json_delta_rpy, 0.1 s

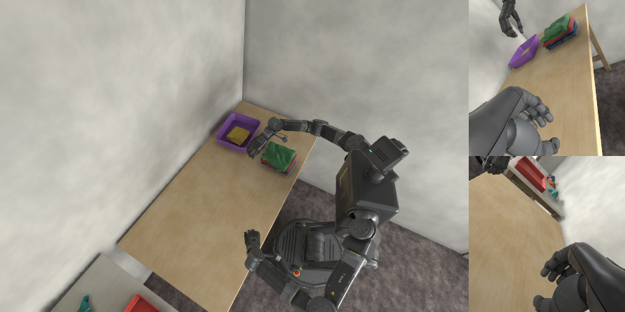R 516 -223 213, 22 11 -97, 51 84 21, 29, tips 15 25 125, 21 69 126, 4 69 125, -13 69 121, -28 72 109. L 419 254 122, 4 -17 -98, -21 96 -17, 24, tips 15 -27 125, 21 -66 125, 4 -67 125, -13 -67 121, -27 -69 109. Base. Camera 425 667 1383, 14 -58 -80, -97 -24 0

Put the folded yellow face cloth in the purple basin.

{"right": {"position": {"x": -0.5, "y": 0.3, "z": 0.3}, "grip": 0.30}, "left": {"position": {"x": -0.5, "y": 0.3, "z": 0.2}}, "base": {"forward": -5.0, "left": 15.1, "turn_left": 0.0}}
